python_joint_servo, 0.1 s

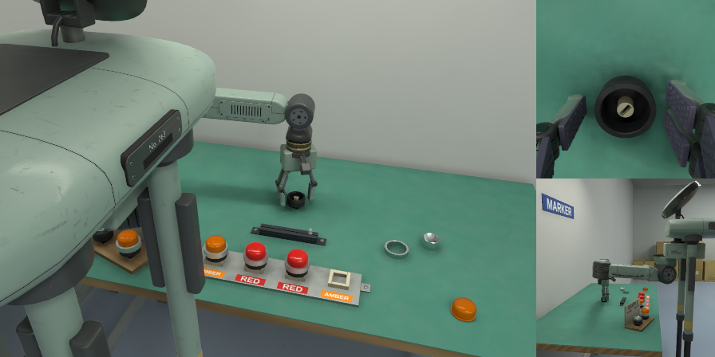R joints -26 95 90 111 85 89 70, 633 -230 34, 0 0 -100, -43 90 0, 67. Torso joints 605. Base. Camera -377 -400 716, 83 20 -52, 24 -97 1
arm.servo_j([-0.455, 1.661, 1.563, 1.934, 1.486, 1.545, 1.222])
arm.gripper.move(0.067)
torso.move(0.605)
base.move(0.000, 0.000, 0.000)

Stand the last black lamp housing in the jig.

arm.gripper.move(0.039)
